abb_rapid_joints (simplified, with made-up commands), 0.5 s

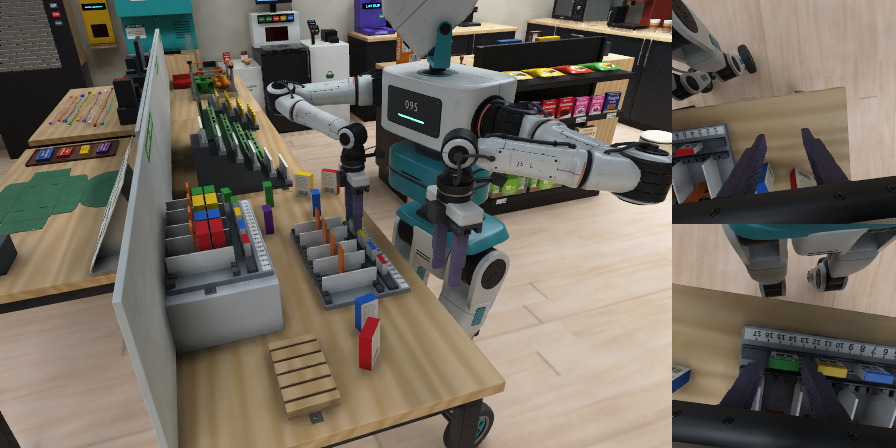R joints 88 32 -105 137 -103 80 120, 259 -100 55, 0 0 -100, 24 97 0, 54. L joints 97 82 -88 130 95 -96 -146, 328 341 162, 1 0 -100, 24 97 1, 54. Torso joints 397. Base. Camera 912 887 706, -45 -75 -49, -85 53 -3
T_ROB_R: MoveAbsJ [88.2,32.2,-104.8,137.1,-102.8,80.3,120.3], v10, fine, tool0;
T_ROB_R: g_MoveTo 53.7;
T_ROB_L: MoveAbsJ [96.7,82.5,-88.4,129.6,95.4,-95.7,-146.3], v10, fine, tool0;
T_ROB_L: g_MoveTo 53.7;
Set_torso [397.0];
Set_base [0.0,0.0,0.0];

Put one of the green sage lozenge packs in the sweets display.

T_ROB_R: MoveAbsJ [96.2,49.7,-100.1,140.7,-91.8,83.3,104.8], v200, fine, tool0;
T_ROB_R: g_MoveTo 59.7;
T_ROB_L: MoveAbsJ [97.0,82.4,-88.2,129.5,95.8,-96.1,-146.3], v10, fine, tool0;
Set_torso [394.2];
Set_base [-0.2,0.0,0.0];
